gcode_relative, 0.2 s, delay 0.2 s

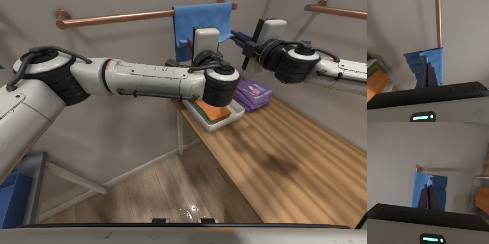R 674 -184 1143, 96 27 -1, -1 0 -100, 4. L 602 -24 1142, 99 17 -2, 2 0 100, 3. Base. Head 0 50. Camera 147 0 1280, 64 0 -77, 0 -100 0

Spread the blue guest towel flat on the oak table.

T1 G91 G1 X-13.8 Y-5.4 Z11.4 A-0.4 B3.7 C-0.8 S0.0
T2 G91 G1 X-11.2 Y-3.2 Z11.5 A-0.9 B3.4 C-1.9 S0.8
